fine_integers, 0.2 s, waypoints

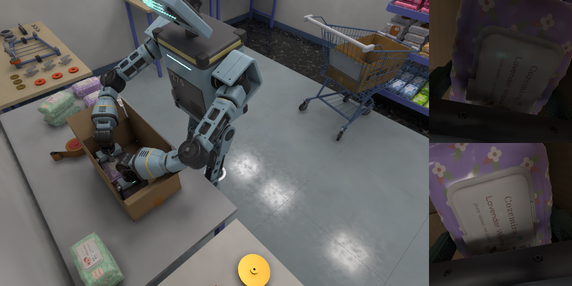R 502 -115 36, 7 -1 -100, 100 -1 7, 110. L 501 98 36, 6 -1 -100, 100 -2 6, 110. Base. Camera 666 858 1098, -45 -51 -73, -74 67 -1
50198,-11525,3641,21931,21693,745,11000,50129,9831,3648,22051,21650,604,11000,0,0,0

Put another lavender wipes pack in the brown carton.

50146,-11524,3712,21926,21690,754,10990,50081,9848,3725,22028,21641,655,10980,-16,-24,1
